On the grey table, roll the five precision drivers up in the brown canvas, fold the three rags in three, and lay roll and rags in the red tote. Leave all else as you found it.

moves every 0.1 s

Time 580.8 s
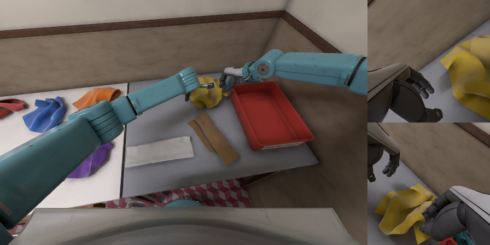C558 R548617368484599497460497592000t516541623i521555624m504556624e605543293 L504626366505600507530505405033t515477624i521429625m504429625e450575294 E500557

L504500499500499499500e502496502
L509500498500498499500e507493503
L514501497500497499500e513492503
L518503496500496499500e517491502
L519504497500496498500e519490502
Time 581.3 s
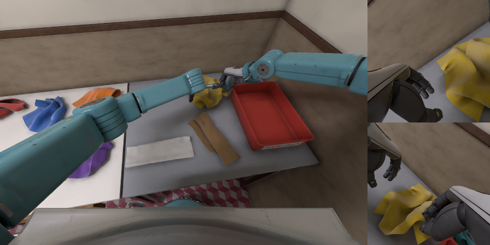C558 R548617368484599497460497592000t516541623i521555624m504556624e605543293 L509627365506600507534505406033t515477624i521429625m504429625e455572296 E500557

L519505497500496498500e521491500
L517506498500496499500e521492498
L515507498e521495496
L513509499500499499500
L511511499
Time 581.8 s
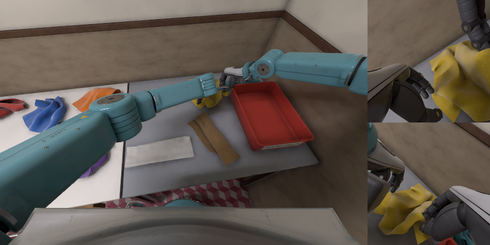C558 R548617368484599497460497592000t516541623i521555624m504556624e605543293 L518630364508599507539504408033t515477624i521429625m504429625e466569294 E500557

L508513500
L506514501
L504513500
L502510500
hold
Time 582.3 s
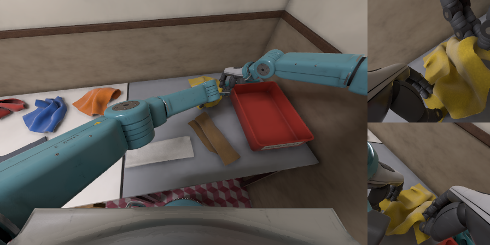C558 R548617368484599497460497592000t516541623i521555624m504556624e605543293 L521637364508599508539504408033t514477624i521429625m504429625e474570291 E500557

hold
hold
Lt501498500i500501500
Lt501494499i500504499m500502499
L499503501t502490499i500506499
Lt501490498i500506499m500503499
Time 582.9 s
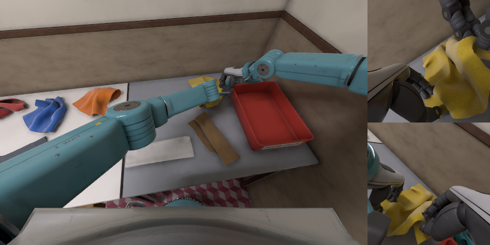C558 R548617368484599497460497592000t516541623i521555624m504556624e605543293 L521637365509599507539503408024t515471623i521433625m504431624e474570291 E500557

L499502500
Lm500502501
Lt500501501m500501501
Lt500503502i500499501
Lt500501501i500500501m500501500
Lt500501500
L499501501t500499500i500502499m500502500
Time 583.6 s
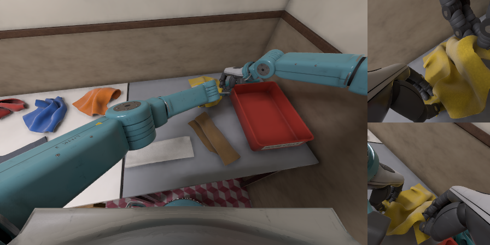C558 R548617368484599497460497592000t516541623i521555624m504556624e605543293 L521637365508599508539504408017t516467623i521436625m504434624e474570290 E500557

Lt500501500
L499501501t500497500i500503499m500502500
Lt500495499i500504500m500502500
L499501501m500502500
L500501502t500496499i500503499m500502500
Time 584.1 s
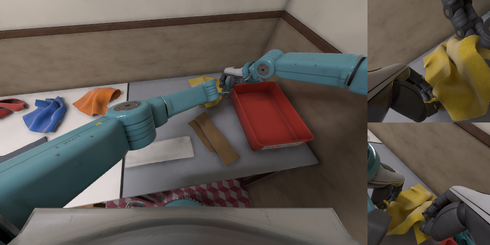C558 R548617368484599497460497592000t516541623i521555624m504556624e605543293 L521637365508599508539504408009t516463622i521440624m504438624e474569290 E500557

Lt500497499i500503499m500502500
L500501501t500497499
Lt500498500m500501500
hold
Lt500499500i500501500m500501500
L499500501t500498500
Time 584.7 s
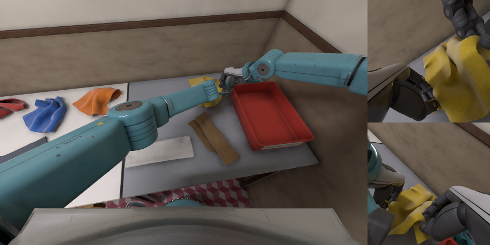C558 R548617368484599497460497592000t516541623i521555624m504556624e605543293 L521637366508599508539504408004t516460622i521443624m504440623e475569290 E500557

Li500502500
Lm500501501
L500500501t500498500m500501501
Lt500497499i500502499m500502500
L499501501i500503499
L499501501t500496499
